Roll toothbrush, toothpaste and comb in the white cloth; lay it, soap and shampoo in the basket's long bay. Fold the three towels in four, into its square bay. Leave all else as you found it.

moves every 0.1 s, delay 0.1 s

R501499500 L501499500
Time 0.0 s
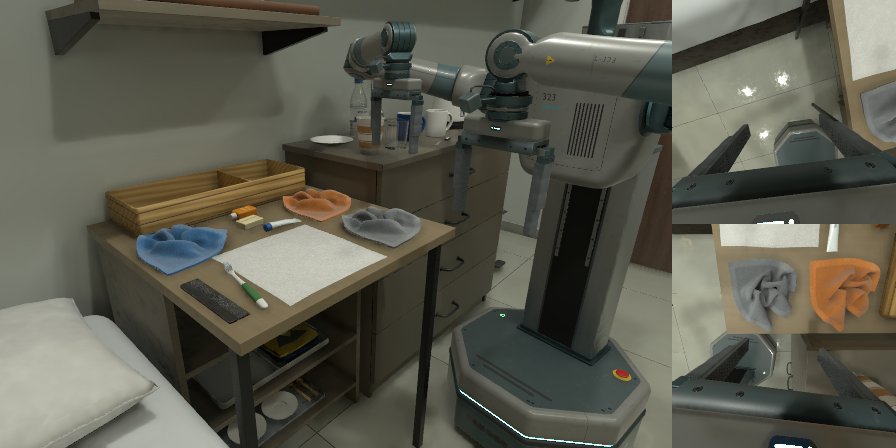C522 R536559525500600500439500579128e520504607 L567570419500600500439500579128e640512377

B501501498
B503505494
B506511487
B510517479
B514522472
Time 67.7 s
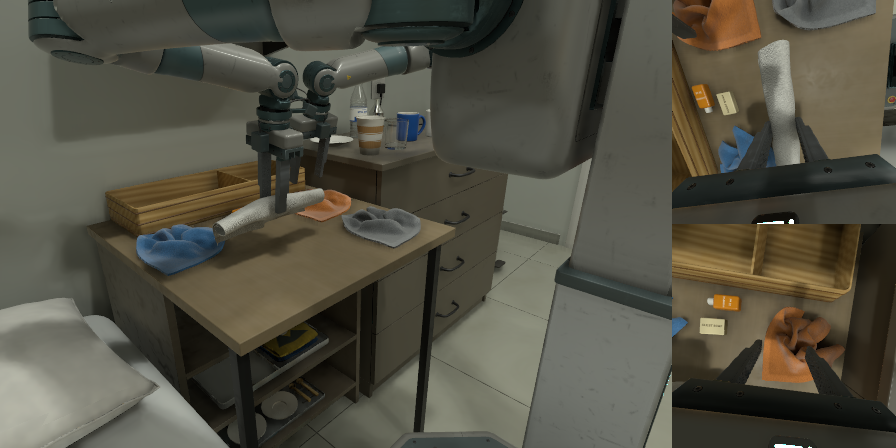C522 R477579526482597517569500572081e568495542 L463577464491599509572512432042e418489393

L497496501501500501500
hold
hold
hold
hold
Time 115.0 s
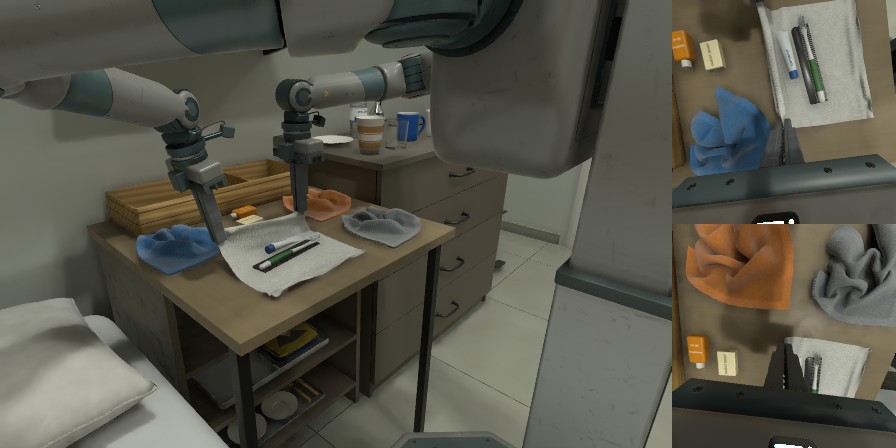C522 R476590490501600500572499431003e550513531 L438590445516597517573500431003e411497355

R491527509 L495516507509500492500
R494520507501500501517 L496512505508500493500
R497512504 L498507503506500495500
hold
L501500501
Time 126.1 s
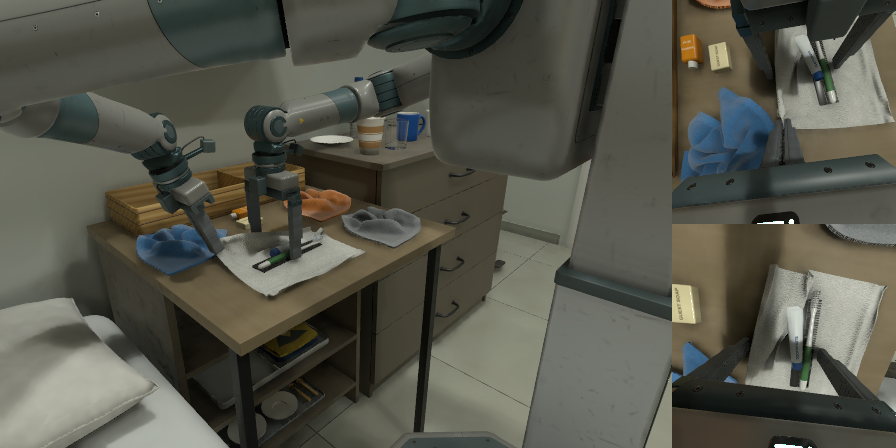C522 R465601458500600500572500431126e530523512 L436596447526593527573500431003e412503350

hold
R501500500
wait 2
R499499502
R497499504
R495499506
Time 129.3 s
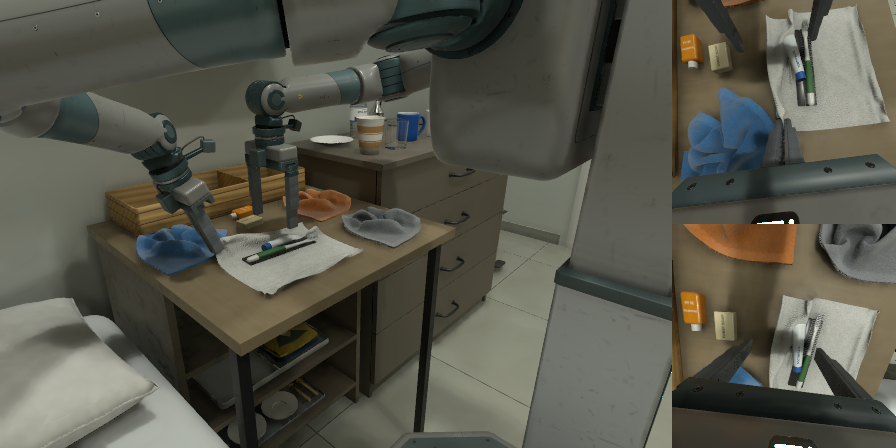C522 R464589475500600500572500431114e537513522 L436596447526593527573500431003e412503350

R523500531500500500497
R521501527500500500497
R516506519500500500497
R512513513500500500497
R508519508500500500497
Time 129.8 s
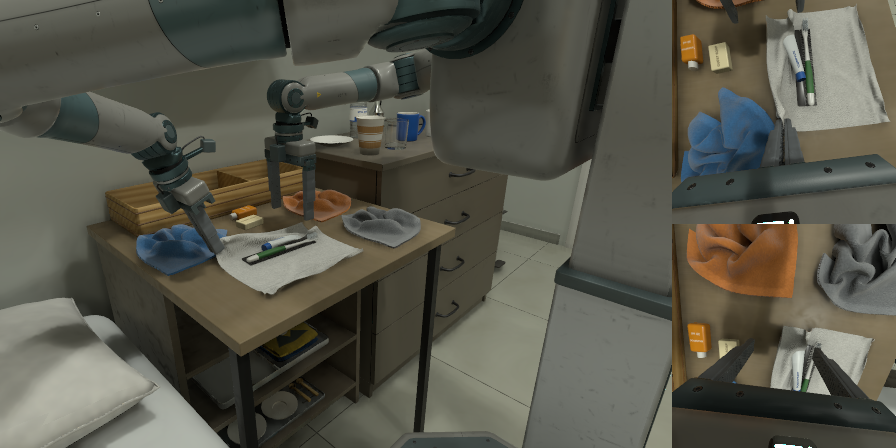C522 R473590487499600500572500431107e547514529 L436596447526593527573500431003e412503350

R506522506500500499497
R504521503500500499497
R503517501500500500497
R501513500500500501497
R501511500500500501497
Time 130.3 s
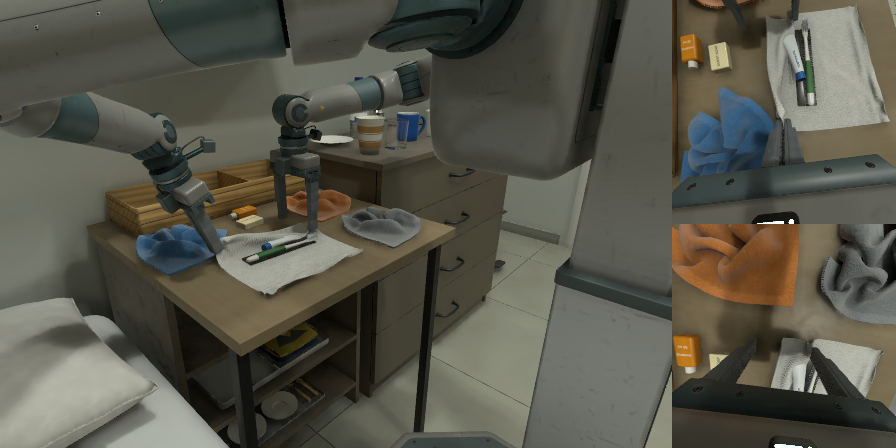C522 R474598488500600500573500431101e548517528 L436596447526593527573500431003e412503350

R501509500500500500497
R501507500500500500497
R501504500500500500497
R502503500500500500497
R501500500501500500497
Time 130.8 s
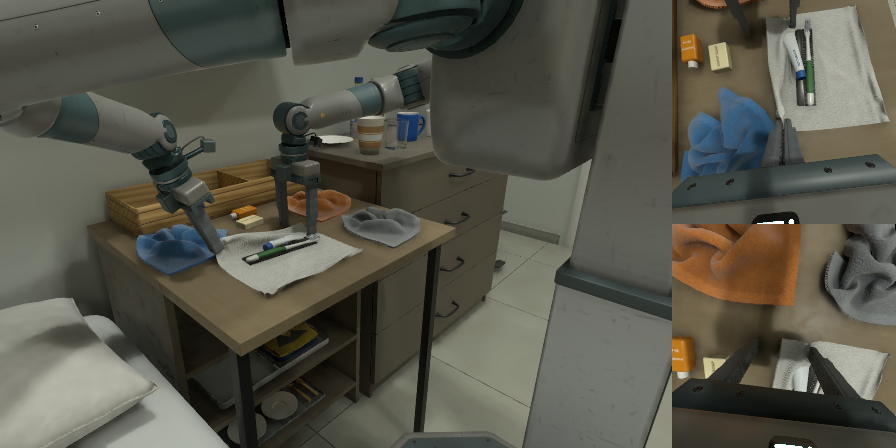C522 R474602488500600500572499431093e548520527 L436596447526593527573500431003e412503350

R501500500501500501497
R501500501501500501497
R501501501500500501497
R501501501500500500497
R501501501500500500497
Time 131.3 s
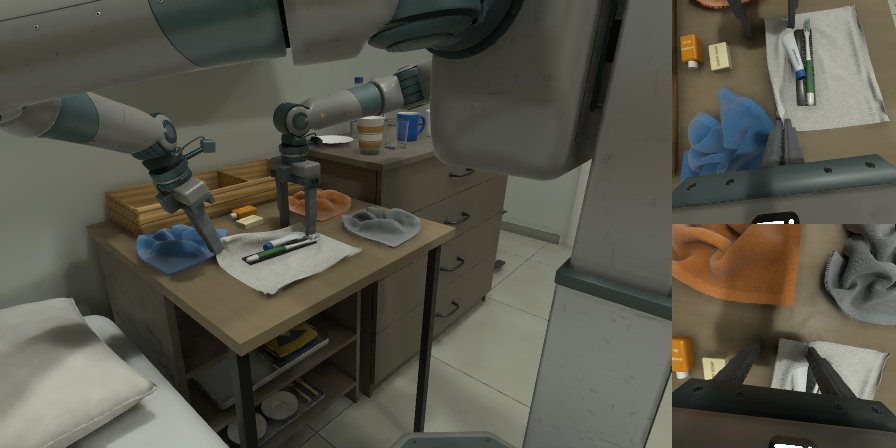C522 R474602488500600500573500431085e548520527 L436596447526593527573500431003e412503350

R501500500501500501497
R501500500501500501497
R501500500501500501497
R501501501500500501497
R501501501500500501497
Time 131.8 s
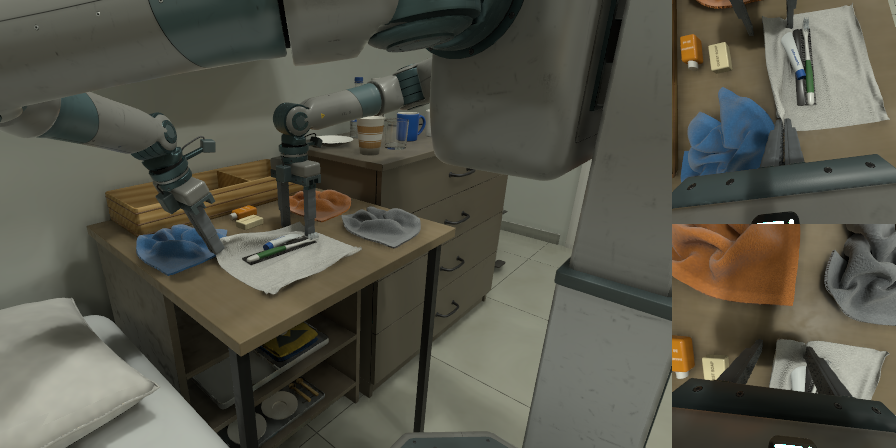C522 R474602488500600500573500431079e548520527 L436596447526593527573500431003e412503350

R501501501500500501497
R501500501501500500497
R501500501501500500497
R501500501501500500497
R501500500500500501497
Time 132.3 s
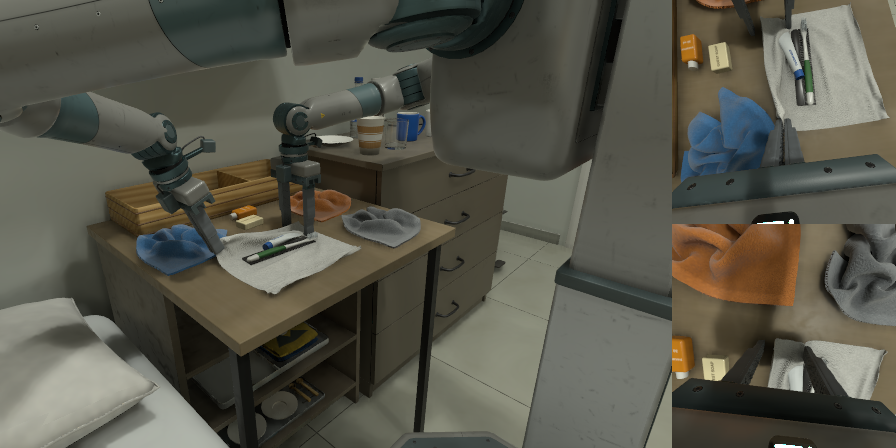C522 R474602488501600500573499431072e548520527 L436596447526593527573500431003e412503350

R501500500500500501497
R501501500500500501497
R501501501501500501497
R501500501501500501497
R501500501501500500497
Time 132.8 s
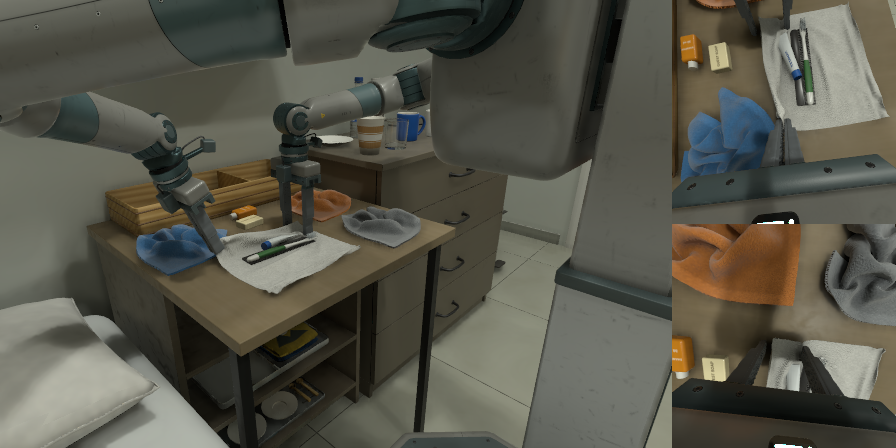C522 R474602488500600500573500431063e548520527 L436596447526593527573500431003e412503350

R501501501500500500497
R501501500500500500497
R501500500500501501497
R501500500501501501497
R501500501501500501497
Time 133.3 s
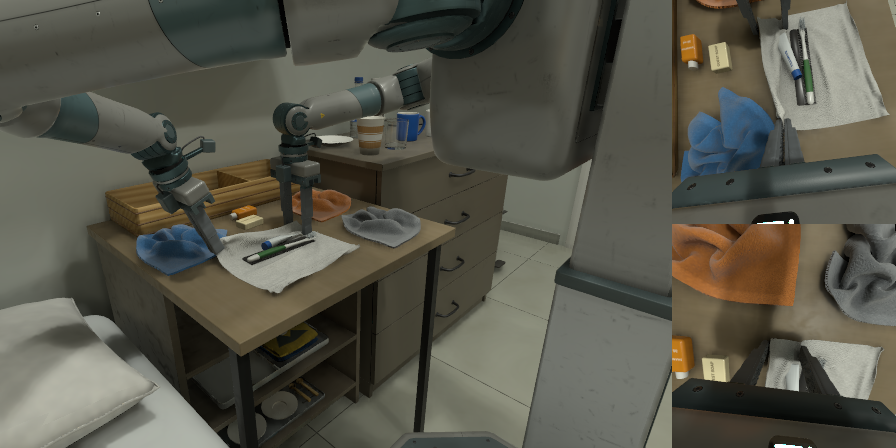C522 R474602488501600499573499431058e548520527 L436596447526593527573500431003e412503350

R501501501501500501497
hold
R501496501500500500503
R500489502500500500493
R498486504
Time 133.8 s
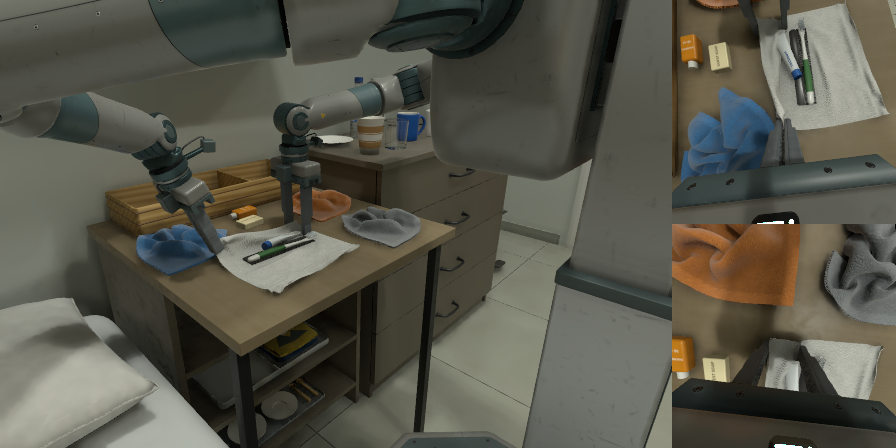C522 R474602488500600500572500431056e548520527 L436596447526593527573500431003e412503350

R496487507500500501488
R495492508
R494496509
R495500507500500500500
R497503504
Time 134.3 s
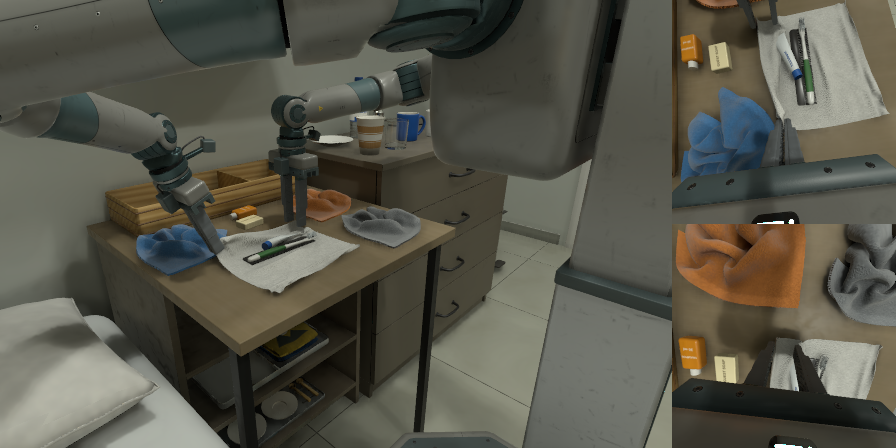C522 R472598491500600500572500431036e548517528 L436596447526593527573500431003e412503350

R499508502
R501512500
R501511500
R501507500
hold
